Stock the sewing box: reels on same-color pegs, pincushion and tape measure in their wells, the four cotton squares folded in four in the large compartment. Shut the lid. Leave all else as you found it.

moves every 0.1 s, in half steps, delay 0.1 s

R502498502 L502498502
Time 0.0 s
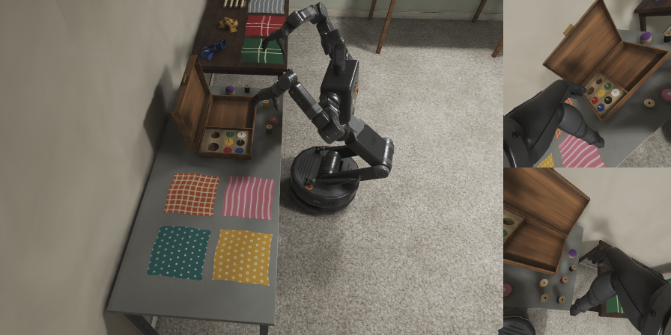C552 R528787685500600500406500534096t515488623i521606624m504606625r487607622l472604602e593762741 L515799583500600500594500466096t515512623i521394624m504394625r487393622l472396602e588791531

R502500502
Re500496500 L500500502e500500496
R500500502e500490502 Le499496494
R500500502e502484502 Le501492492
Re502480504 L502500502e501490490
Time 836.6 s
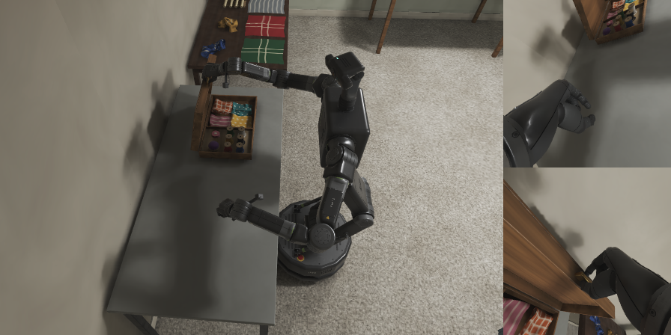C552 R438794629474587542405468507000t515536624i516556625m507545563r490543557l478542551e538796633 L474828441500600500561500421005t515468624i516439625m507456574r491459566l479461560e559790394

R524504502500500504500t501511496i502488496
R532506501497500506500
R538508500495498509500t501513495i502485494
R542510500495498509500t502515494i503482492m500500499
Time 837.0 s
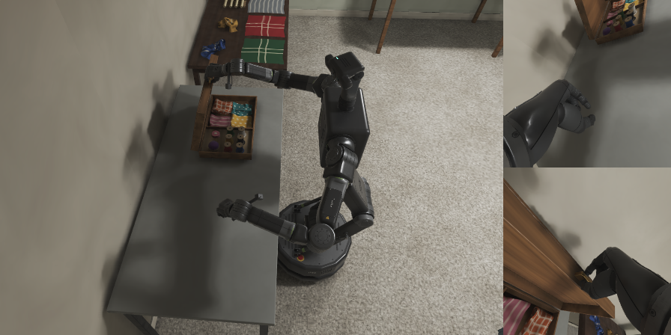C552 R442795629470586541407464507000t515537623i516556625m507545563r490543557l478542551e544800636 L474828441500600500561500421005t515468624i516439625m507456574r491459566l479461560e559790394

R544512500495498507500t502518493i503480491r500501499e543512530
R546512500495498509500t503521491i504478489
R548516499495496511500t503523489i502475487
R548518497495496511500
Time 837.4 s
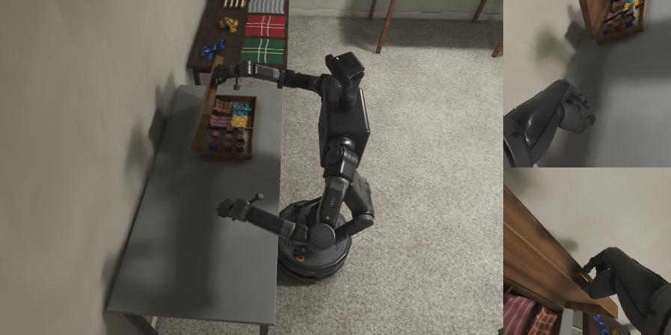C552 R451797629464585538409459507000t516538623i521555625m507545562r490543556l478542551e554803642 L474828441500600500561500421005t515468624i516439625m507456574r491459566l479461560e558790394

R546516502495498513500i502476488
R547518504493498515500t505523490
R549520503493496515500t505521491i504479490l500500499
R547520504495496515500t505523490i504476489
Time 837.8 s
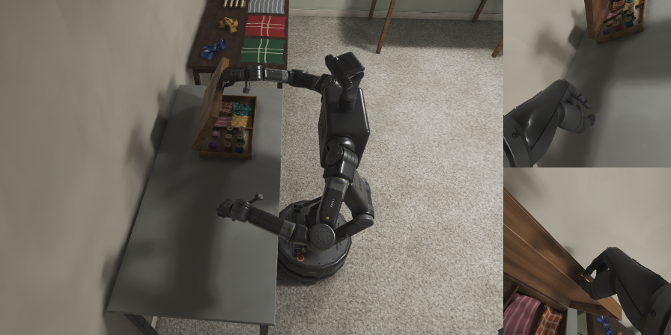C552 R460801628455583534413450506000t514537623i517555625m507545562r490543556l478542551e567806648 L474828441500600500562500421005t515468624i516439625m507456574r491459566l479461560e558790394

R545522504496498516500
R545522504496498516500
R545524504496496516500
R543526504496496516500
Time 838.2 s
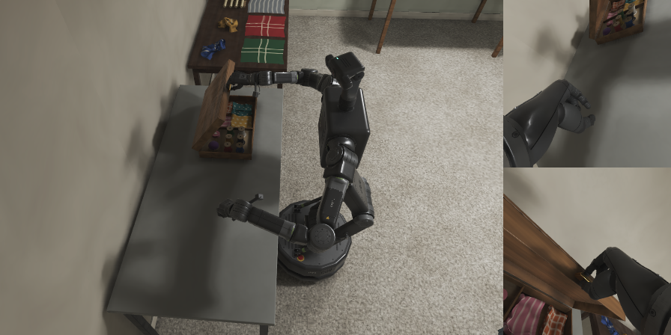C552 R470807627444577529420440505000t515537623i517555625m507545562r490543556l478542550e582807651 L474828441500600500561500421005t515468624i516439625m507456574r491459566l479461560e558790394

R541526504496498516500
R540528502497498514500
R538530502498496516500e564514494
R538530502498496516500t505524489i504477488
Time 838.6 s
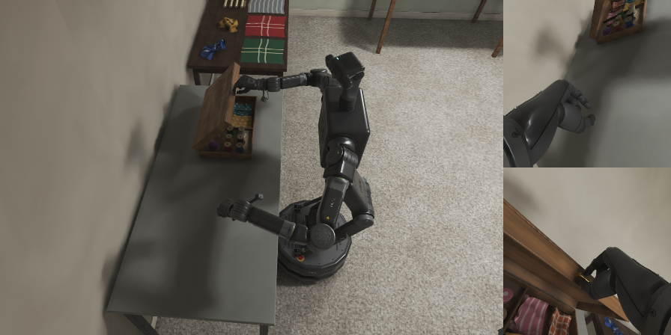C552 R476812627436572526426433505000t515537623i517555625m507545562r490543556l478542550e595810651 L474828441500600500561500421005t515468624i516439625m507456574r491459566l479461560e558790394

R538532502498496516500
R536534503498498516500
R534534503498498516500
R535534505498496516500
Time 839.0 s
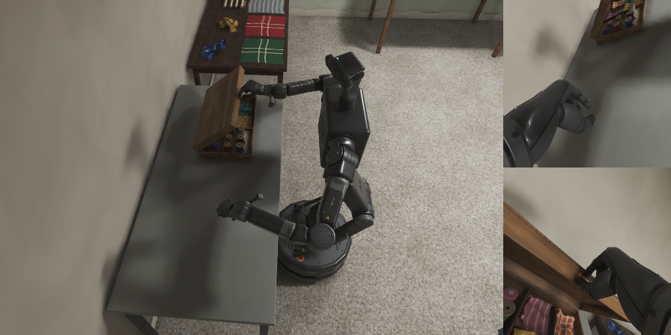C552 R483819626427564523435424504000t515537623i516555625m507545562r490543556l478542550e608819643 L474828441500600500561500421005t515468624i516439625m507456574r491459566l479461560e558790394

R533534505497496514500
R531534505497498514500
R526530504497498512500
R522528504497498512500
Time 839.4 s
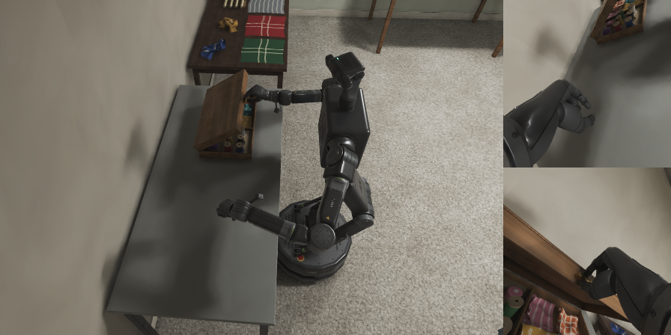C552 R489827626420556519443418504000t516537623i516554625m507545562r490543556l478542550e619829630 L474828441500600500561500421005t515468624i516439625m507456574r491459566l479461560e558790394

R516520504499498510500
R513514505
R507506505500500502500
hold
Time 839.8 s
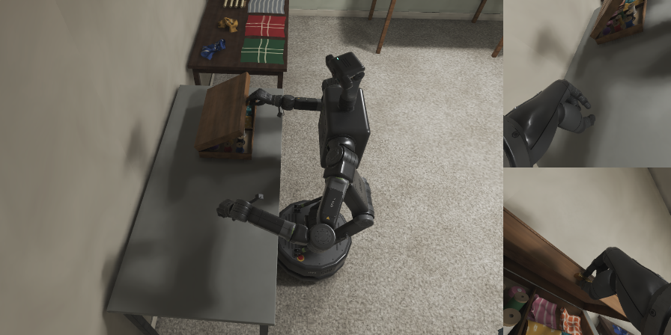C552 R492830626417552518447415503000t516537623i516554625m507545562r490543556l478542550e622835620 L474828441500600500561500421005t515468624i516439625m507456574r491459566l479461560e558790394

R502498504
hold
hold
R502500504498500502500
R504506504496498504500
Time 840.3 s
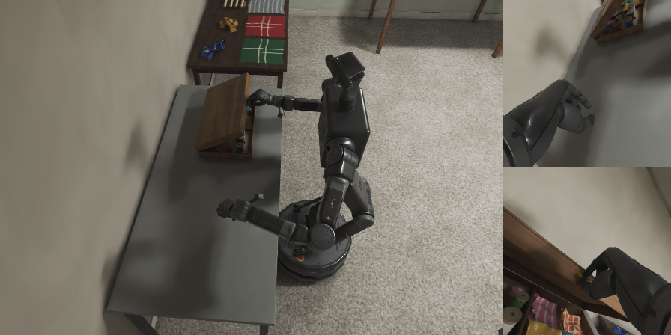C552 R492830626417552518447415503000t516537623i516554625m507545562r490543556l478542550e622835619 L474828441500600500561500421005t515468624i516439625m507456574r491459566l479461560e558790394

R511516505497498506500
R515524505499498508500
R518530504499498508500
R518534504497496508500
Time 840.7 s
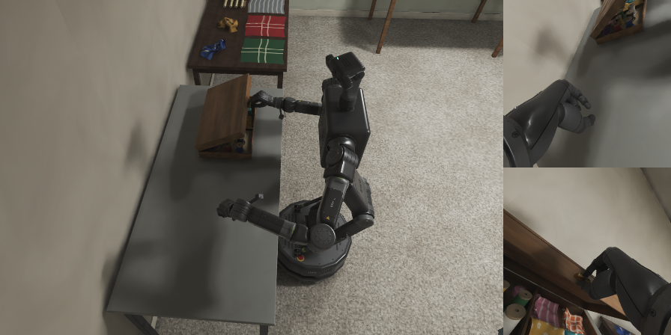C552 R494834625414548516451413503000t516537623i516554625m507545562r490543556l478542550e624841607 L474828441500600500561500421005t515468624i516439625m507456574r491459566l479461560e558790394

R518536504497496508500
R518536504497496510500t505525489i504479490
R516536504499496510500
R516538504499496508500e484514441
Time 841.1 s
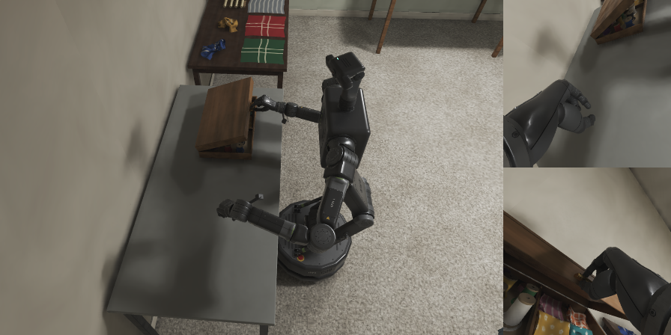C552 R498841625411543512457410503000t516536623i517554625m507545562r490543556l478542550e623845592 L474828441500600500561500421005t515468624i516439625m507456574r491459566l479461560e558790394

R515538505497496508500e483512451
R515538505497496508500
R512538503497496506500
R511538505498496504500
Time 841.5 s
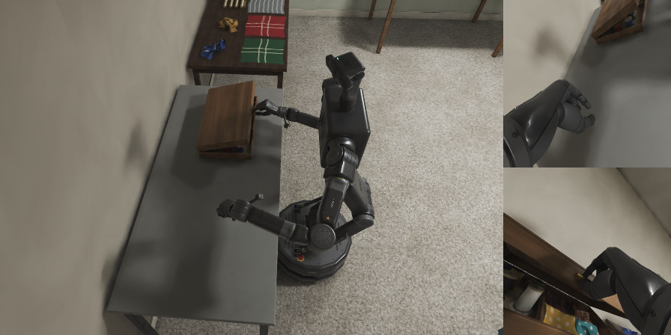C552 R500849625408538509462408503000t517536623i517554625m507545562r490543556l478542550e620847584 L474828441500600500562500421005t515468624i516439625m507456574r491459566l479461560e558790394

R511536505498496502500
R508532503498496502500
R506528503
R506526503498498502500
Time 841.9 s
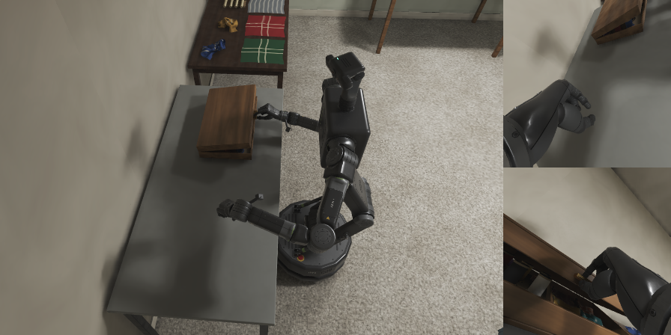C552 R502857625407536506464407502000t517536624i517554625m507545562r490543556l478542550e618848583 L474828441500600500561500421005t515468624i516439625m507456574r491459566l479461560e558790394

R504524504496498502500
R504522504
R502518504498498500500t503527488
R502514504
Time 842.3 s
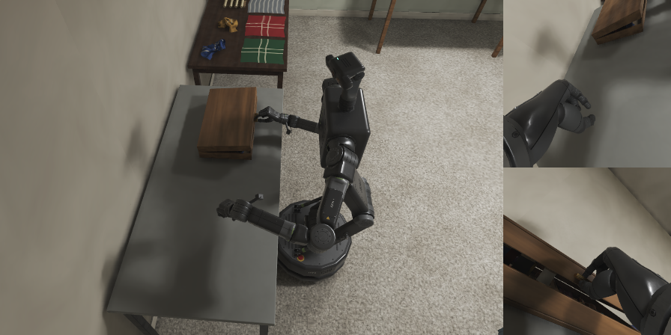C552 R503862625406535505465406503000t517536624i517554625m507545562r490543556l478542550e616848583 L474828441500600500561500421005t515468624i516439625m507456574r491459566l479461560e558790394

R502510504
R502506504
R500502504
hold
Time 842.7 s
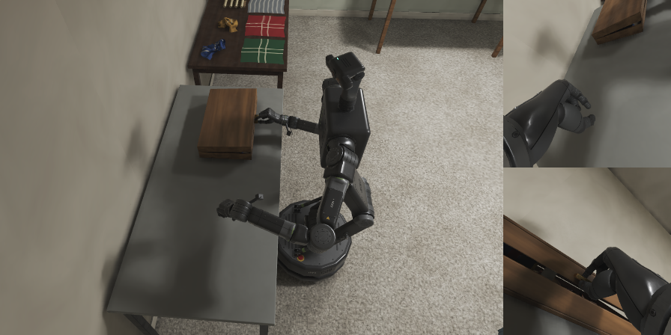C552 R503864625406535504465406502000t517535624i517554625m507545562r490543556l478542550e616848583 L474828441500600500561500421005t515468624i516439625m507456574r491459566l479461560e558790394

hold
R500502504
R500506504498498500500
R500508504
R500510504
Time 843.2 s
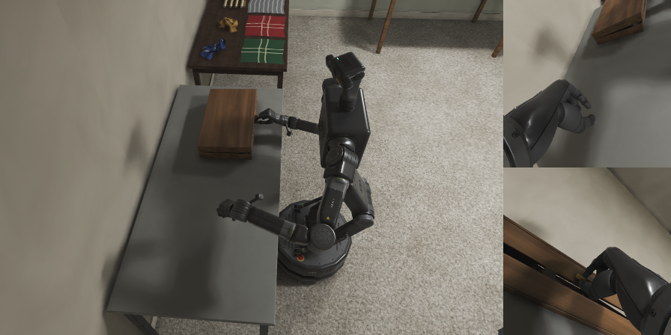C552 R503865625406535503466406503000t517535624i517554624m507545562r490543556l478542550e615848583 L474828441500600500561500421005t515468624i516439625m507456574r491459566l479461560e558790394

R500510504
R500510504
R500508504498498500500
R500508504
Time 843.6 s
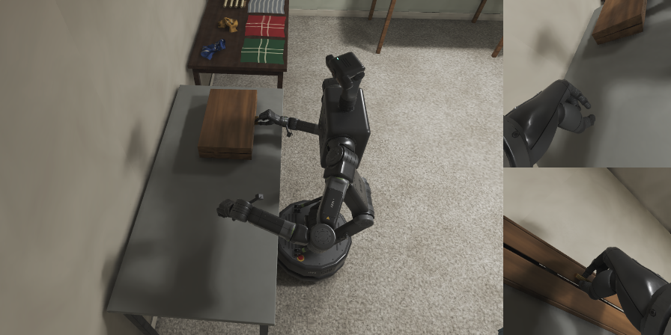C552 R504867625406534502466406503000t517535624i517554624m507545562r490543556l478542550e614848584 L474828441500600500561500421005t515468624i516439625m507456574r491459566l479461560e558790394

R500506504
R500506504
R500506504
R500508504
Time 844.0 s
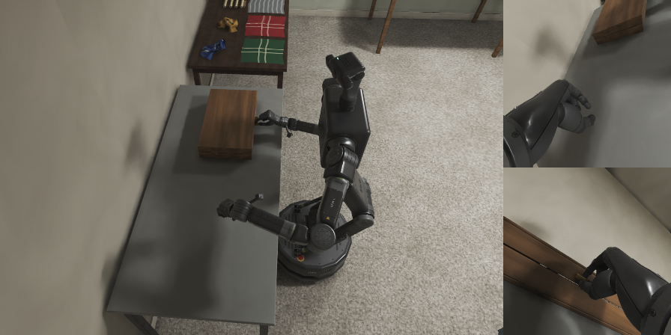C552 R504868625406533501467406503000t517536624i517555625m507545562r490543556l478542550e614849584 L474828440500600500561500421005t515468624i516439625m507456574r491459566l479461560e558790394

R500510504
R500498504500500498500
R498498504
hold
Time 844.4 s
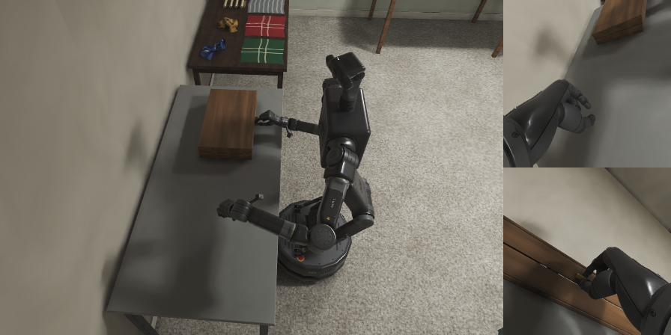C552 R504868625406534501466406502000t517536624i517555625m507545562r490543556l478542550e614849584 L474828441500600500561500421005t515468624i516439625m507456574r491459566l479461560e558790394

hold
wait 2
R498502504
R500506504
R500508504
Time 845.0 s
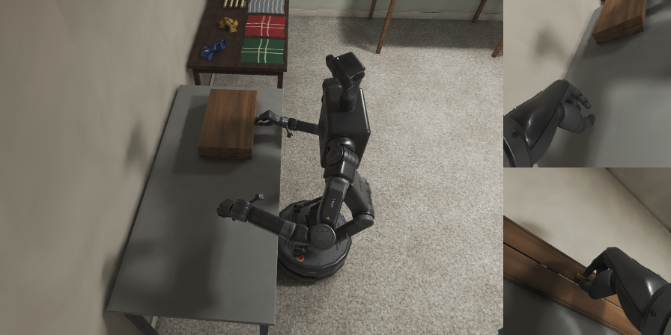C552 R504868625406533501467406502000t517537624i517555625m507545562r490543556l478542550e614849584 L474828441500600500561500421005t515468624i516439625m507456574r491459566l479461560e558790394

R498512504
hold
R498510504
Rt502524488
hold
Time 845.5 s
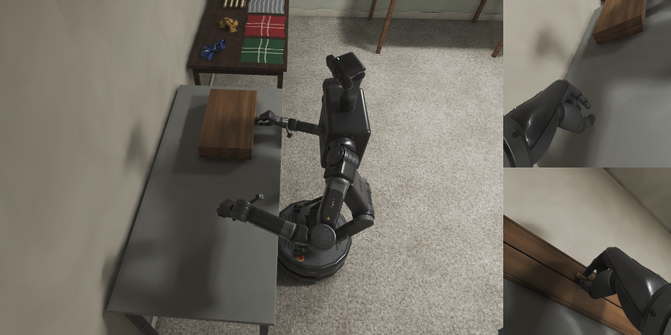C552 R504868625406533501467406502000t516538623i517557625m507545562r490543556l478542550e613849584 L475828441500600500561500421005t515468624i516439625m507456574r491459566l479461560e558790394

hold
R498510504
hold
hold
Rt502524489i504475489
hold
R498510504
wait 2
R498504502500500498500t501512495i502486495
R496506504498500496500t500499500i500499500
Ri500501500
Rt500499500i500501500
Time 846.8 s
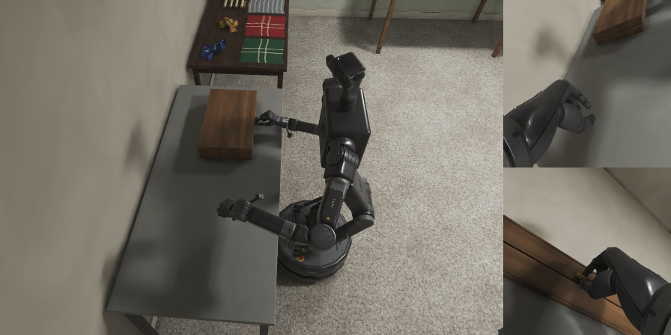C552 R504869625406534501466406503001t517537623i517561626m507545562r490543556l478542550e614849585 L474828441500600500561500421005t515468624i516439625m507456574r491459566l479461560e558790394

Rt500498500i500500499
Rt500497500i500500499
Rt500496500i499501499
Ri499501499
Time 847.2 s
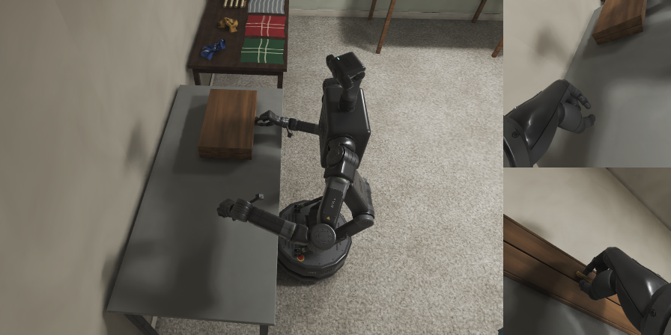C552 R504869625406534501466406503004t517535623i517562626m507545562r490543556l478542550e614849585 L474828441500600500561500421005t515468624i516439625m507456574r491459566l479461560e558790394

R496502502t499495500i498504499m500499504r500499502l500499501
R500502502t499495501m500498507r500498506l501498505
R506500501i498504500m500498507r500499504l501499504
R512496499m500498504r500498506l501499506
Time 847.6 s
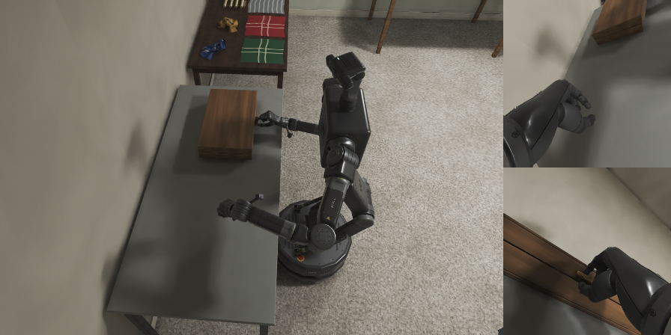C552 R504870625406534501466406503010t516529624i515566625m507543568r490542559l478540553e614848585 L474828441500600500561500421005t515468624i516439625m507456574r491459566l479461560e558790394

R520494498i500500501m500500502r500499505e524494504
R524494500i500498500m499500502r500499504l500499504e529492507
R524496500i500498500r500500502e529490507
R520498498m500500502r500500501e525492506
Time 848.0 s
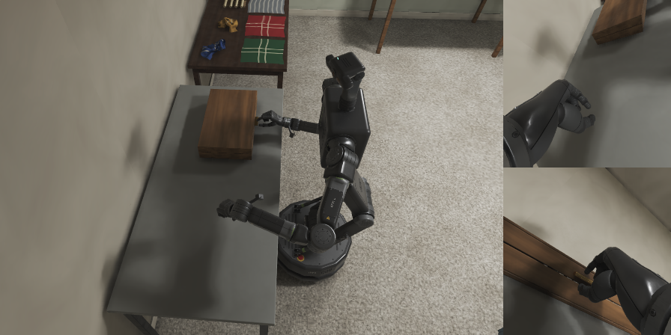C552 R509868625406534501466406503012t516528624i515567625m506542571r490541565l478539559e620847585 L474828441500600500561500421005t515468624i516439625m507456574r491459566l479461560e558790394

R516498498e521492506
R510498501m500501502e515494509
R504500502e509496507
Re504498504
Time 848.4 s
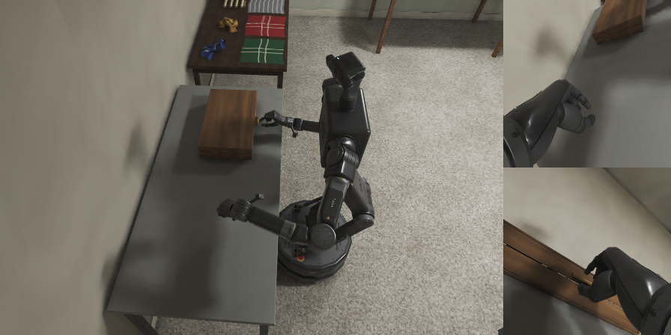C552 R512868624406534501466406503012t516528624i515566625m506542573r490541566l478539559e623846587 L474828441500600500561500421005t515468624i516439625m507456574r491459566l479461560e558790394

Rm500501501
Rm500501501
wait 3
R496500502
R494502503
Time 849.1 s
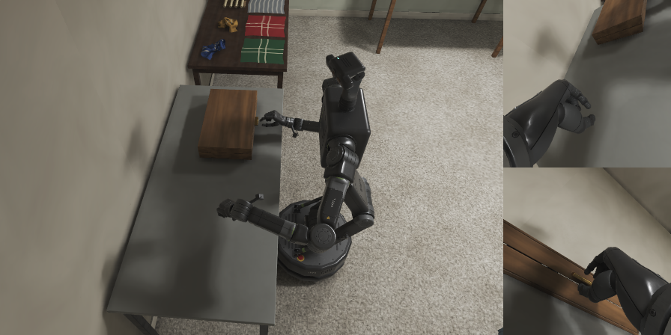C552 R512868624406534501466406503012t516528624i515566625m506543574r490541566l478539559e623846587 L474828441500600500561500421005t515468624i516439625m507456574r491459566l479461560e558790394

hold
hold
hold
R500496502t499495500i500504500 Lt500505500i499495500
R502490504500500498500t499489500i500510500e515494511 L500498502t500511500i499489500
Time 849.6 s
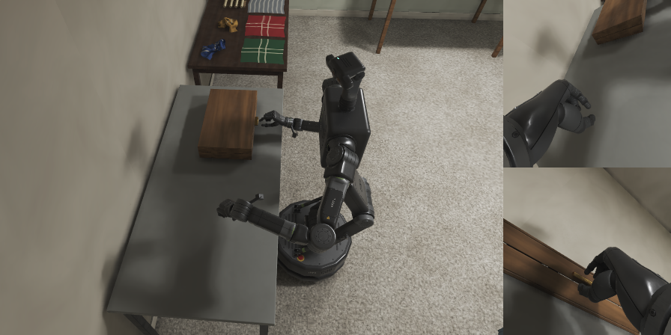C552 R511868624406534501466406503012t516528624i515566625m506543574r490541566l478539559e623846587 L474828441500600500561500421006t515468624i516438625m507456574r491459566l479461560e558790394

R505484506501500494500t500485500i500515500e526488520 L502498502t500515500i499485500
R509478505501500492500t500483500i500517500e532484521 L504498502t500517500i500483500
R511472505499500492500t500482500i500517500e534482517 L504498502t500518500i500483500
R511470505499502492500t500482500i500517500e534482515 L504498502t500518500i500482500
